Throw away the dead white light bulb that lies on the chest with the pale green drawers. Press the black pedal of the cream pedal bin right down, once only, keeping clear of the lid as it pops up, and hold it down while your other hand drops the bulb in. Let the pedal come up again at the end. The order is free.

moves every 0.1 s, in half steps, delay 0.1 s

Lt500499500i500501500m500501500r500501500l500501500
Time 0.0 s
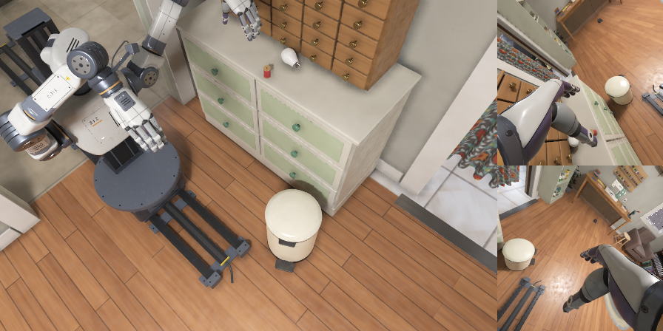C560 R422692384500600500572500431096t515488623i521606624m504606625r487607622l472604602e336688386 L480696483500600500428500569096t515512623i521394624m504394625r487393622l472396602e424701548

L511506500500496500500t500489501i500512501m500512500r500512500l500509505
L527516498503490499500t500488501i500514501r500512500l500508504
L546530499505480498500t500493501i500507501m500512500r500512500
L558540502505470498500t500494500i500504500m500505500r500505500l501505502
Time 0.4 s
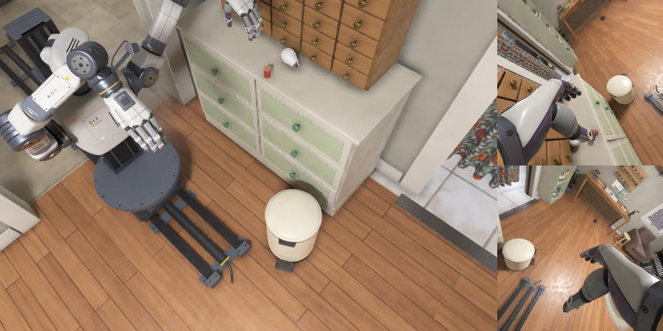C560 R422691384500600500572500431096t515488623i521606624m504606625r487607622l472604602e336688386 L483698483500600501425500566080t515501624i521407625m504405625r488405622l472405607e424701548

L559544509506464496500i500502500m500499500r500503500
L555546514509460495500t500485500i500507500m500501500
L547544517509460493500t500495500i500501500m500503500
L542544519509460493500t500503500m500503500
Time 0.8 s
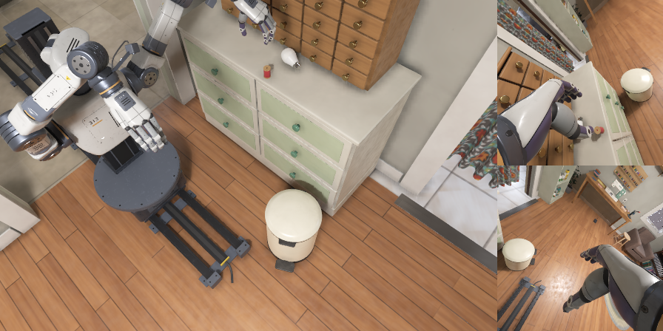C560 R422692384500600500572500431096t515488623i521606624m504606625r487607622l472604602e336688386 L494707485502600507410499545066t515491625i521412626m504408625r488409622l473409609e426701546

L536542523509462493500m500501500
L535542525509462493500t500504500
L533542526508462490500
L530542527508462490500
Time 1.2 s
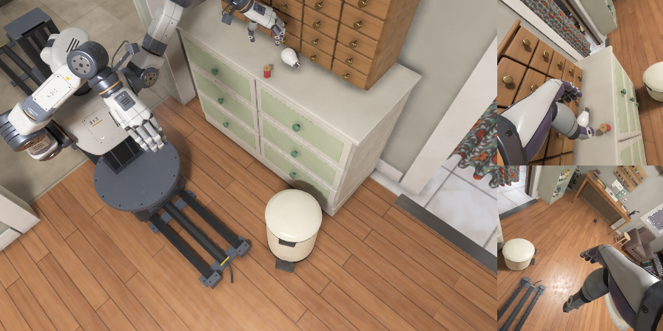C560 R422692384500600500572500431096t515488623i521606624m504606625r487607622l472604602e336688386 L502715490504599513402501519071t515496625i521410626m504410625r488409622l473409609e425700546

L527542530508462490500
L526542532510462491500
L526544532511462489500
L525546534510462487500
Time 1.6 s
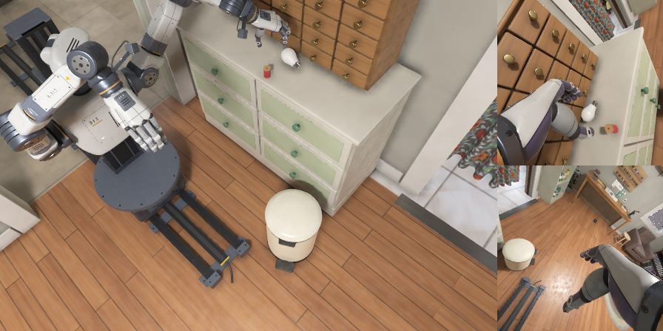C560 R422692384500600500572500431096t515488623i521606624m504606625r487607622l472604602e336688386 L508724497506598521401508492071t515496625i521410626m504410625r488409622l473409609e425699545

L524548536510464487500
L524548538508464486500
L523550540508464486500
L524552542508462486500
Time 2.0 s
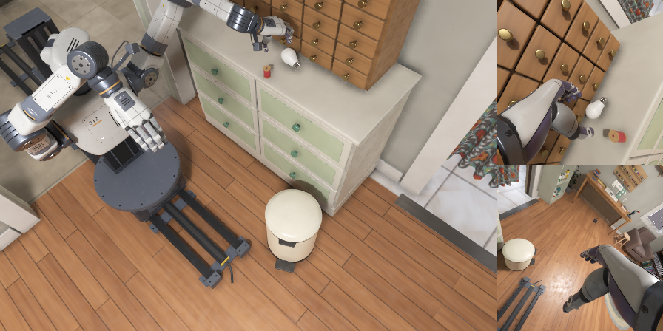C560 R422692384500600500572500431096t515488623i521606624m504606625r487607622l472604602e336688386 L512732503508596528406516471071t515496625i521410626m504410625r488409622l473409609e426699543

L525556545508464486500
L527562545506468485500
L524560542505476489500
L519548532
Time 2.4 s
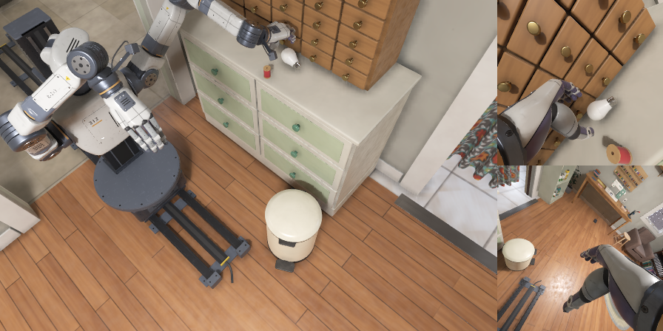C560 R422692383500600500572500431096t515488623i521606624m504606625r487607622l472604602e336688386 L518745514511593535419528449071t515496625i521410626m504410625r488409622l473409609e430700540

L511530520
L506514507
hold
hold
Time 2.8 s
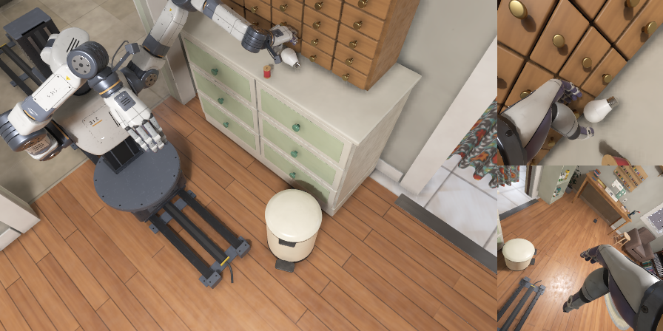C560 R422692384500600500572500431096t515488623i521606624m504606625r487607622l472604602e336688386 L520750517511593536421530446071t515496625i521410626m504410625r488409622l473409609e432703541

hold
L505510509498498499500e500500500
L510522517
L514538523500498500500
L514550525501498498500t500496500i500503500m500504500r500504500l499502501
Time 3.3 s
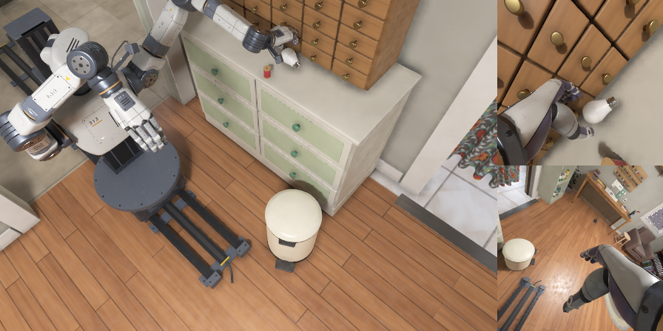C560 R422692383500600500572500431096t515488623i521606624m504606625r487607622l472604602e336688386 L521752518511593535422530446071t515496625i521410626m504410625r488409622l473409609e432703541

L510552523i500501500m500501500
L508546518t500497500i500503500m500503500
L505536515t500495500
L503528510t500499500r500501500
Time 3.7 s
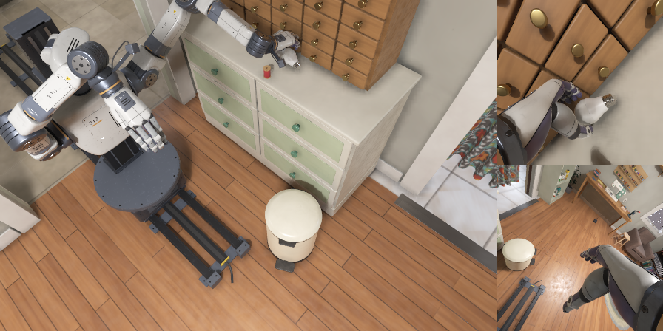C560 R422692384500600500572500431096t515488623i521606624m504606625r487607622l472604602e336688386 L523761523511593536422530445066t515493625i521412626m504412625r488412622l472411609e434708544

L501516507t500494500i500502500m500502500
Lt500502500i500500499m499500500l500499500
Lm500499500
Lt500496500i500505500m500505500r500505500l500503500
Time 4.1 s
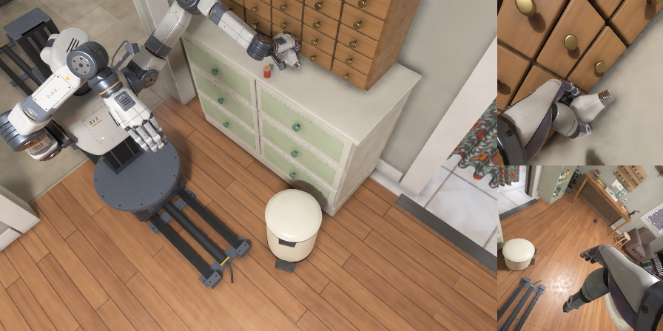C560 R422692383500600500572500431096t515488623i521606624m504606625r487607622l472604602e336688386 L523765524511593536422530445060t515490625i521415625m504415625r488413622l472411609e435709545

Lt500496500i500506501l500503500
Lt500496500i500506501m500505500r500505500l500502499
Lt500501500i500501500m500505500r500505500
Li500500499m500505500r500505500
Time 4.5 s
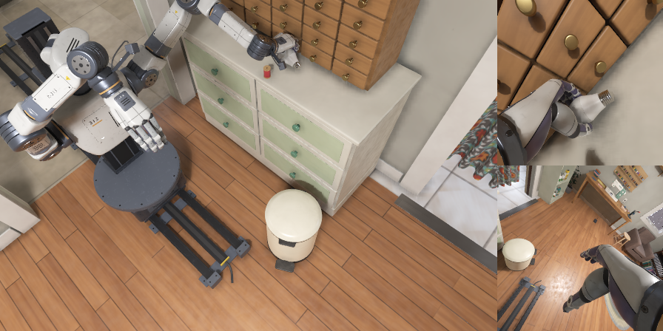C560 R422692384500600500572500431096t515488623i521606624m504606625r487607622l472604602e336688386 L523765525511593536422530445054t515488625i521418626m504420625r488419622l473416610e435709545

Lm500505500r500505500l500503500
Lt500497500i500502500m500501500r500504500l500509500
Lt500489499i500505500m500501499
Lt501483498i500508500m500503499
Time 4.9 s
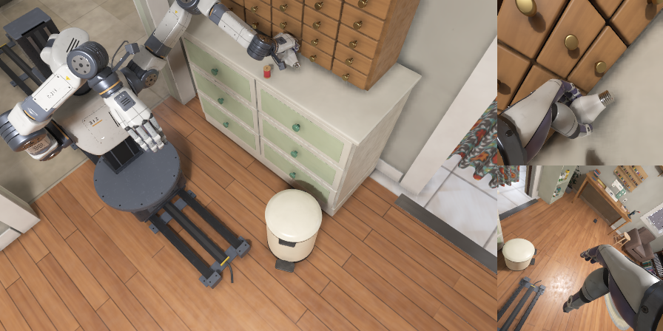C560 R422692384500600500572500431096t515488623i521606624m504606625r487607622l472604602e336688386 L523765525511593536422530445053t515489625i521419625m504423626r488425622l472422609e435709545

Lt501482498i500509500m500504499
Lt501482498i500511499m500507499r500503500l500502500
Li499512499m500508499
hold
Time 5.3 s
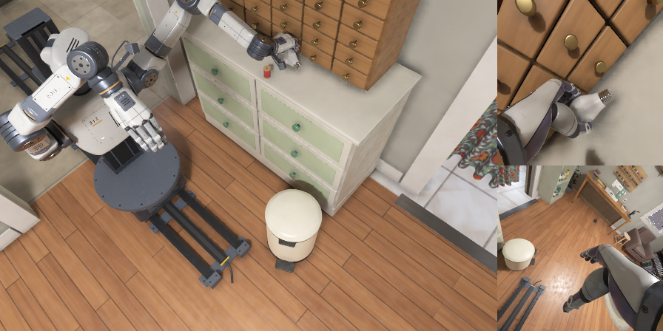C560 R422692384500600500572500431096t515488623i521606624m504606625r487607622l472604602e336688386 L523765525511593536422530445050t515486625i521419626m504423626r488427622l472425609e435709545

hold
R507520505498494499500 L499486493
R514544508495488496500 L495468485
R521574513492478493500 L491444470
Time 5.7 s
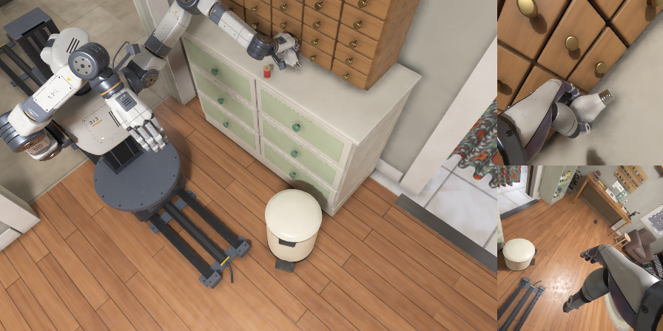C560 R423694384500600499574499433096t515488623i521606624m504606625r487607622l472604602e335688386 L523764524511593536422530445050t516486625i521419626m503424626r488428622l472426609e435709545

R524592516491472490500e474524442 L486430460
R527606519491470490500e478530442 L480424449494504498500e481464477
R530612521491470490500e488534445 L478424442489510495500
R530614523493470491500e495538448 L473428433485516494500
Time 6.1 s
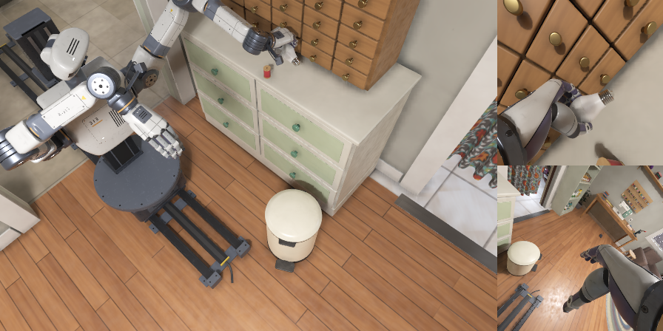C560 R428710387506600494583491446096t515488623i521606624m504606625r487607622l472604602e331693375 L521752517512593535422530445050t516486625i521419626m503424626r488428622l472426609e433704541

R529614525495470491500e501540455 L471436428486520492500
R528614522495472491500e506542459 L469446423484522491500t499482497
R528612522495472491500e511544461 L466454419484524491500
R527612524497474490500e516546466 L462464418486526492500
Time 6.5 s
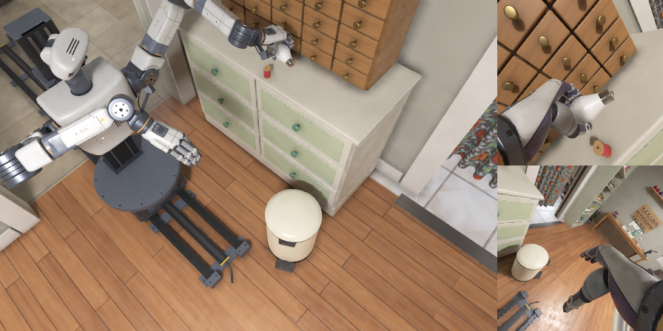C560 R435735392515598491593483466096t515488623i521606624m504606625r487607622l472604602e331700366 L515738500522595521416529454050t515486625i521419626m503424626r488428622l472426609e428699541

R525614523497474490500e519548469 L457472415486528492500
R525614523499476493500e522552472 L453482414487528495500
R525614523499476493500e528554475 L450490415491530496500
R525614523501476492500e531558478 L448500416494530498500e512512503
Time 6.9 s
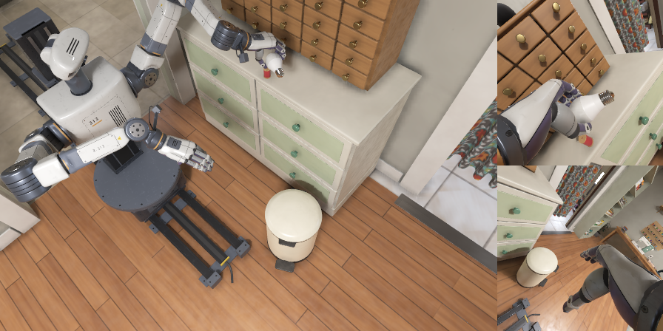C560 R440758397522597492596477484096t515488623i521606624m504606625r487607622l472604602e335710359 L506733482529595508410530468050t514486624i521420626m503424626r488428622l472426609e425697542

R523614522501478492500 L445506417496528500500e517514500
R522614524501480492500 L441514422497526503500
R522612524501480492500 L438518423498526504500
R521614524503480493500 L434522428500524504500
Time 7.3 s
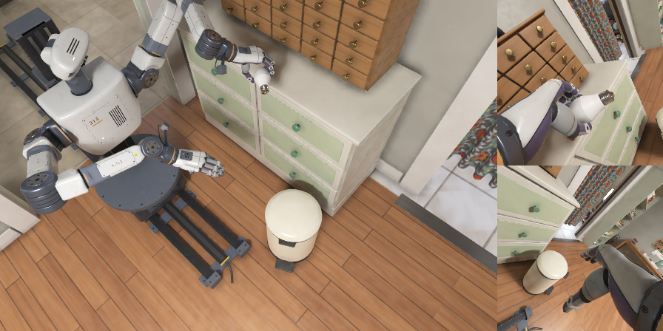C560 R445781402528596496596472498096t515488623i521606624m504606625r487607622l472604602e341722355 L495735466530595500406530485050t514486624i521420626m503424626r488428622l472426609e427698541

R521614524503482493500e529592486 L433528432501524507500t502482497e512498481
R521614524506484491500e528598490 L431534437503522508500e521506480
R520614525506484491500e523606492 L428538443503520508500e516500476
R518616525506484491500e519616497 L424540447503516508500e518500473
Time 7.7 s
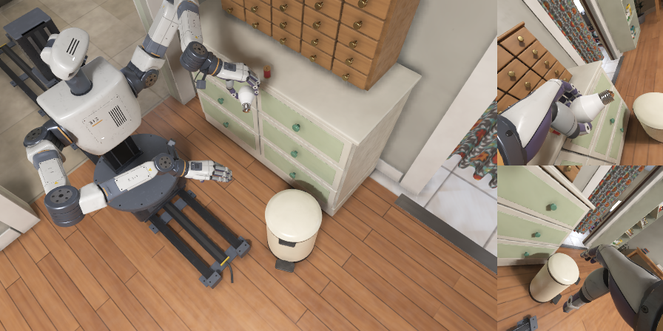C560 R450803407533594503594467509096t515488623i521606624m504606625r487607622l472604602e348740353 L481741452526597498403526501050t515486624i521419626m503424626r488428622l472426609e429697537

R516614524506486491500e514618503 L423538451503514508500e520502472
R516612524506488491500e507618509 L426540459505512509500e517500470
R515602521506490491500e503610514 L436538467503510508500e514500471
R512580518505492493500 L447530476502508505500e517506479
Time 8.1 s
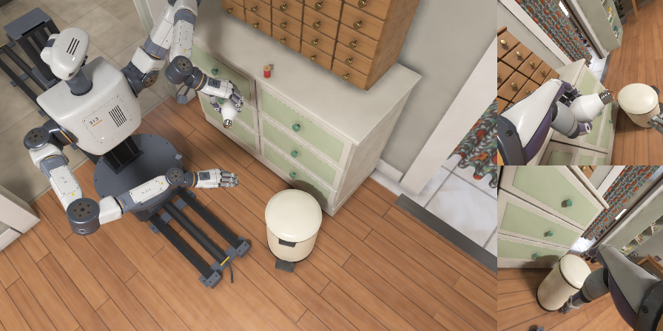C560 R453826412537592510591462517096t515488623i521606624m504606625r487607622l472604602e351763353 L466749443521598499403521511050t515486624i521419626m503424626r488428622l472426609e432697531

R508556512504494495500 L463522485500506504500e515506485
R504530506503496497500 L481512494e506502491
R501512503 Le501500498
hold
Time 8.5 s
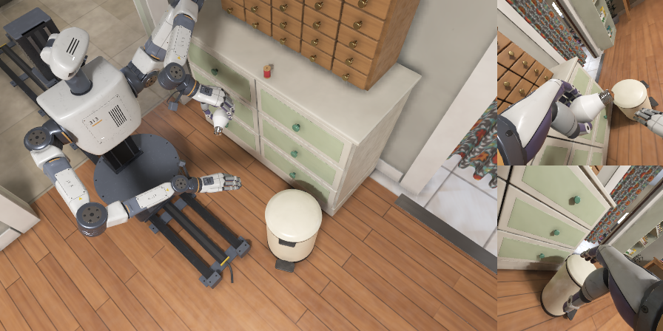C560 R455836414539591514589459520096t515488623i521606624m504606625r487607622l472604602e351776356 L460753440519598498403519514050t515486624i521419626m503424626r488428622l472426609e434698527

L500498500t500483497
hold
B503500499
B511500496
B522500492
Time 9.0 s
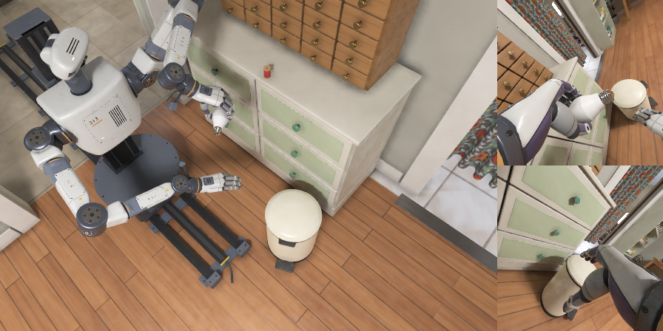C560 R455836414539591514589459520096t515488623i521606624m504606625r487607622l472604602e351777355 L459753440518598498403519514050t515487624i521420626m503424626r488428622l472426609e435698527

B534500487
B544501483
B553501480
B560502478
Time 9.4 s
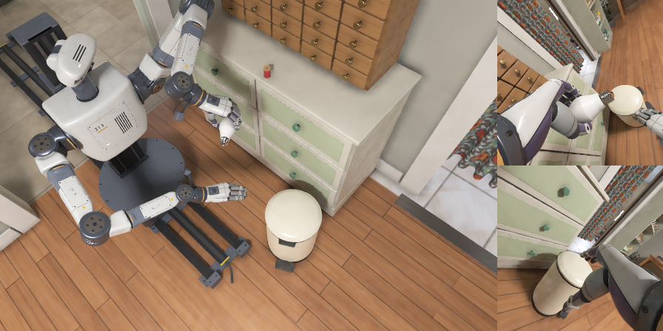C560 R462836401540591512589458516096t515488623i521606624m504606625r487607622l472604602e356777346 L468752426519598497403519517050t515487624i521420626m503424626r488428622l472426609e446698514

B564504476
B566504475
R500500500 B565505475
B563507476
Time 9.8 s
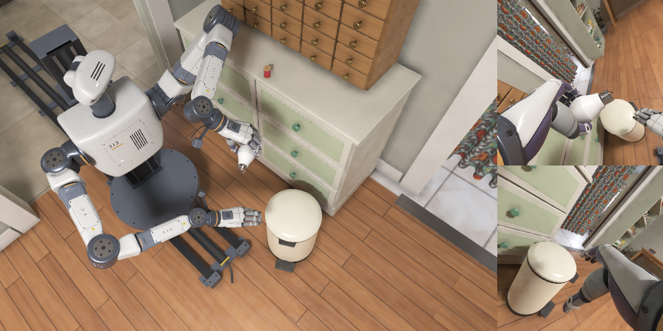C560 R477836373540591510591459510096t515488623i521606624m504606625r487607622l472604602e367777326 L485753398518598496405518524050t515487624i521420626m503424626r488428622l472426609e469698487

B558508478
B552507481
B544506483
B533506487
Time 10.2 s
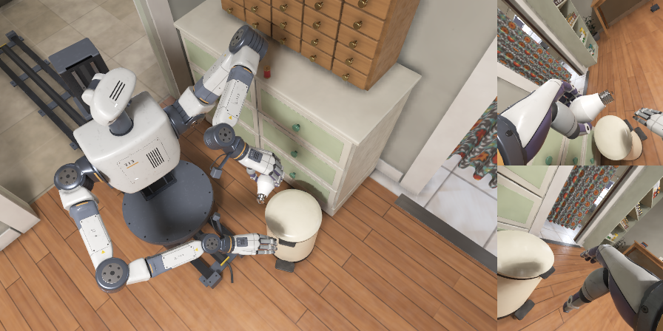C560 R490836347541591507591459504096t515488623i521606624m504606625r487607622l472604602e378776307 L500753372518598495406518530050t515487624i521420626m503424626r488428622l472426609e490697462

B522505491
B511502496
hold
hold
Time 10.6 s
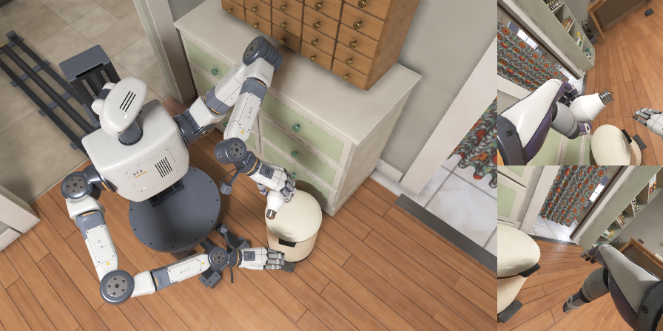C560 R496836336541591506591459501096t515488623i521606624m504606625r487607622l472604602e382776300 L506753361517598495407518533050t515487624i521420626m503424626r488428622l472426609e499697451

hold
hold
hold
hold
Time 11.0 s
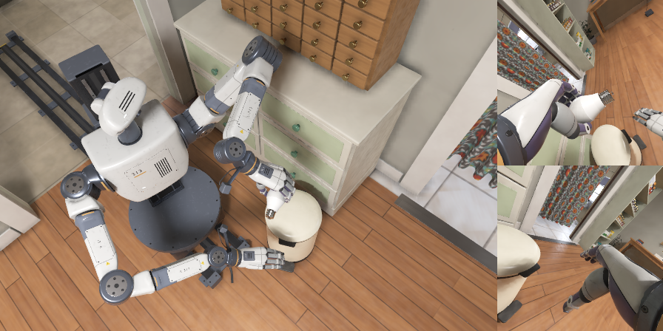C560 R496836337541591506591459501096t515488623i521606624m504606625r487607622l472604602e382776300 L506753361518598495407519533050t515487624i521420626m503424626r488428622l472426609e498698452

hold
Rt509505502i500504498m500501500
Rt540530500i501512494m500511498r500505499l500501500
Rt558560485i504528483m500526493r498515494l497504497
Rt546582464i505535474m500534486r497523488l493512491
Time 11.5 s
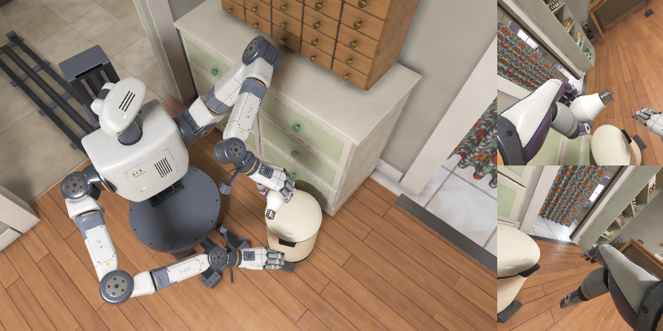C560 R496836337541591506591459501096t522491624i521607624m504607625r487607622l472604602e382776300 L506753361518598495407519533050t515487624i521420626m503424626r488428622l472426609e498698452

Rt503584453i505527477m500527485r496525484l490517485
Rt481557466i502512487m501516489l492513488
Rt485526482m501509492r498511491l495508491
Rt492507496i498497503m500501498l498503497
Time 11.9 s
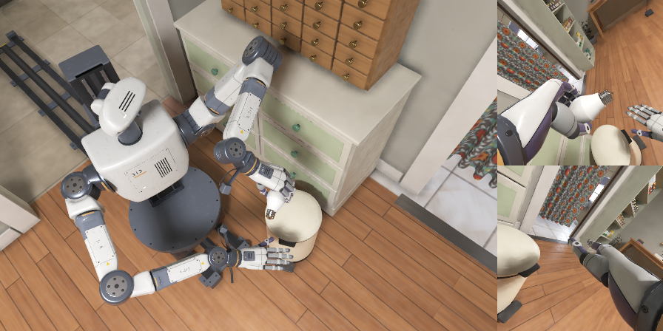C560 R496836337541591506591459501034t567594580i526640601m504647609r483637605l463618591e382776300 L506753361518598495407519533050t515487624i521420626m503424626r488428622l472426609e498698452

Rt497492506i493474519m499471516r500489508l499500500
Rt491477513i491442526m499420512r503444519l503470516
Rt481463511i494426517m501406478r506408493l511432507
Rt469456499i498445503m503433451r506421454l516425474
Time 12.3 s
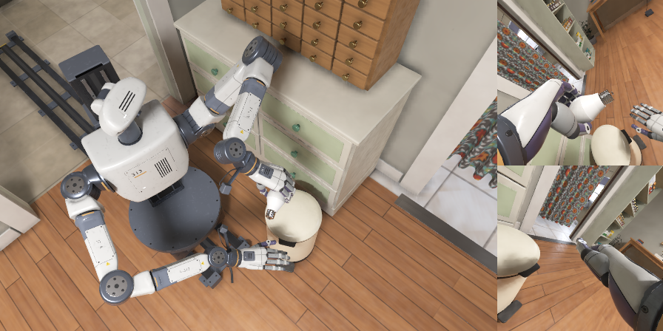C560 R496836337541591506591459501002t556592584i519608623m503610624r484619616l462613596e382776300 L506753361518598495407519533050t515487624i521420626m503424626r488428622l472426609e498698452

Rt474467493m502475460r506461448l510454458
Rt484480495
Rt494493497i500496499m500499495r500500492l503499490
Rt498498499m500500498l501500495
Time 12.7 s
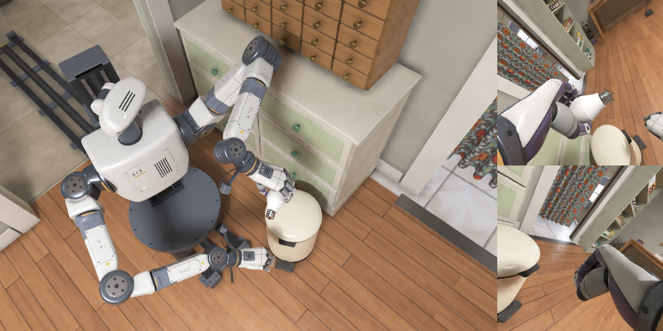C560 R496836337541591506591459501000t525547583i517553626m506544576r490540568l477538565e382776300 L506752361518598495407519533050t515487624i521420626m503424626r488428622l472426609e498698452

R500502500t498498499i500496499l501501496 L500502500
R500510500t499499499e500510500 L500508500e500510500
R500518500t498499499e500518500 L500518500e500520500
R500528500e500528500 L500528500e500530500
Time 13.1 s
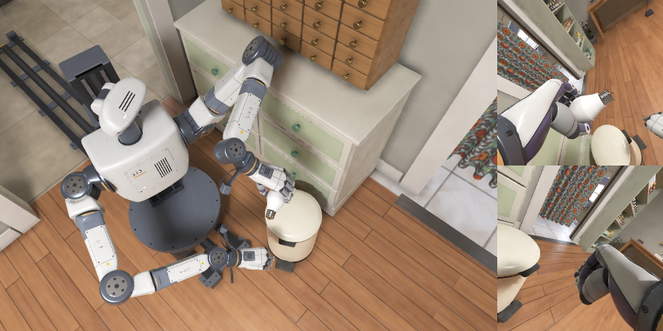C560 R496836337541591506591459501000t522544581i517548625m506543574r490540566l478539560e382777300 L506753361518598495407519533050t515487624i521420626m503424626r488428622l472426609e498698451

R500534500e500536500 L500536500e500536500
R500544500e500544500 L500544500e500542500
R500552500e499550502 L500552500e501546498
R500558500e499556502 L500556500e501546498
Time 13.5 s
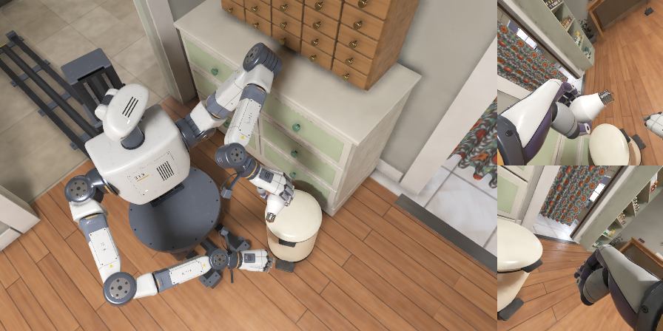C560 R496843337541591506591459501000t521544581i517548625m506544574r490540566l478539559e382784300 L506760361518598495407519533050t515487624i521420626m503424626r488428622l472426609e499705451

R500550500e499550502 L500550500e501546498
R500542500e500544500 L500544500e500544500
R500542500e500542500 L500542500e500544500
R500546500e500546500 L500544500e500544500
